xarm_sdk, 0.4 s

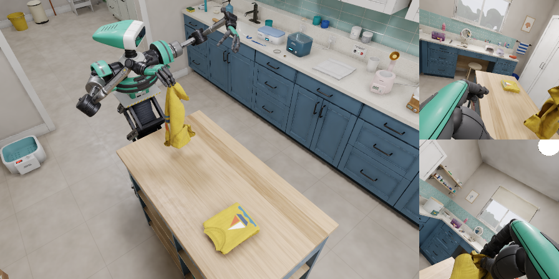R 587 -25 470, 67 31 -67, 61 29 74, 0, tips 15 36 124, 22 50 126, 5 52 127, -13 47 121, -28 49 109. L 443 422 454, 17 -81 -57, -99 -14 -9, 96, tips 15 12 123, 21 -106 124, 4 -106 125, -13 -107 122, -28 -104 102. Base. Camera 1639 -553 1200, -59 41 -69, 60 80 -5
right.set_servo_cartesian([587.2, -25.1, 469.5, 132.3, 0.2, 115.2])
right.set_gripper_position(0)
right.move_thumb(14.7, 36.4, 124.1)
right.move_index(21.7, 50.1, 125.6)
right.move_middle(5.0, 51.8, 126.6)
right.move_ring(-12.5, 47.0, 121.3)
right.move_little(-27.9, 48.9, 109.3)
left.set_servo_cartesian([442.8, 421.6, 454.1, -170.9, -55.0, -89.3])
left.set_gripper_position(850)
left.move_thumb(15.0, 12.0, 123.1)
left.move_index(21.1, -105.7, 124.2)
left.move_middle(4.0, -106.2, 125.3)
left.move_ring(-12.5, -106.9, 121.5)
left.move_little(-28.1, -104.4, 102.2)
base.move(0.0, 0.0, 0.0)

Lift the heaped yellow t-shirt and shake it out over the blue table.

right.set_servo_cartesian([587.3, -25.4, 469.4, 132.3, 0.2, 115.2])
right.move_thumb(22.6, 83.3, 94.4)
right.move_index(17.9, 21.5, 109.0)
right.move_middle(5.0, 35.6, 117.3)
right.move_ring(-12.4, 47.5, 122.1)
right.move_little(-27.8, 49.4, 109.3)
left.set_servo_cartesian([481.6, 371.8, 485.2, -162.7, -79.7, -103.4])
base.move(-0.1, -0.2, 0.0)
